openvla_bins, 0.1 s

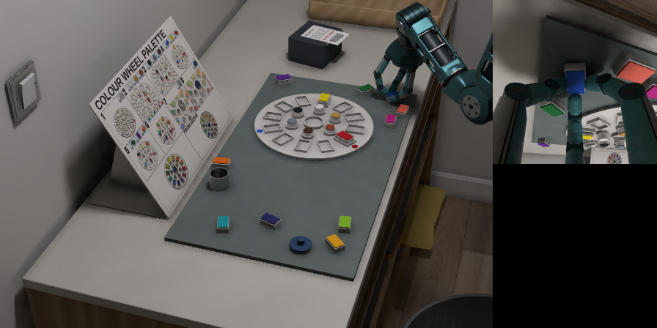R 367 -184 2102, -25 78 57, -50 40 -77, 18, tips 0 -19 152, 19 11 152, -9 5 148. Base. Camera 1121, -3 -81 -58

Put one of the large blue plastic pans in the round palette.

126 123 123 128 128 128 6 128 128 128 128 128 128 128 128 128 128 128 128
